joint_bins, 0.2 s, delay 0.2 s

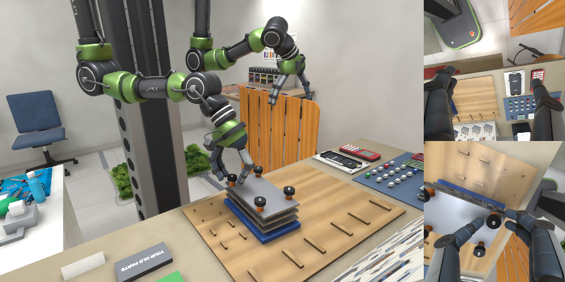R joints -22 -8 100 -8 -53 -168, 457 -81 106, 0 1 -100, -98 -21 0, 36, tips 0 -27 145, 12 26 146, -12 26 147. L joints 8 -17 127 -33 -86 -129, 371 320 221, 0 0 -100, 44 90 0, 126, tips 0 75 145, 12 -74 147, -12 -74 147. Torso joints 840. Base. Camera 857 -473 429, -71 60 -37, 66 75 -7

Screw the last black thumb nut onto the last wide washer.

128 129 127 126 128 131 26 128 134 128 128 120 128 128 122 128 128 128 128 128 128 128 255 128 128 128 128 128 128 128 128 128 128 128 128 128
